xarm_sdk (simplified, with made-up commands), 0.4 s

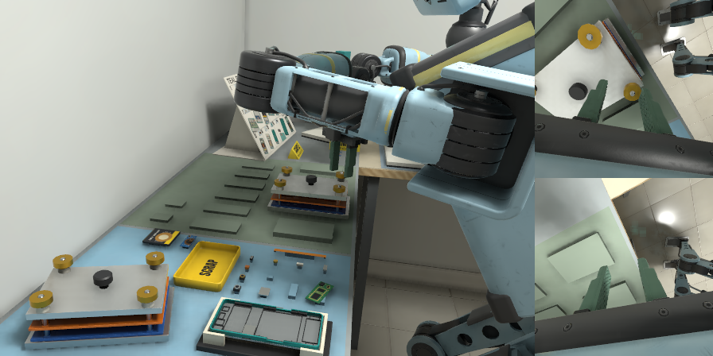R 443 -355 885, 0 0 -100, -99 -14 0, 38. L 372 -56 878, 0 0 -100, -89 47 0, 44. Base. Camera 1 901 1221, 49 -80 -35, -85 -53 3
right.set_servo_cartesian([443.5, -355.3, 884.6, 179.9, -0.2, -81.7])
right.set_gripper_position(294)
left.set_servo_cartesian([371.8, -56.4, 878.0, 179.8, -0.1, -117.7])
left.set_gripper_position(340)
base.move(0.0, 0.0, 0.0)

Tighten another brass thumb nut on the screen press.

right.set_servo_cartesian([443.4, -355.4, 884.7, 179.9, -0.2, -81.7])
left.set_servo_cartesian([379.4, -77.7, 879.1, 179.7, 0.5, -69.1])
base.move(0.0, 0.1, 0.0)
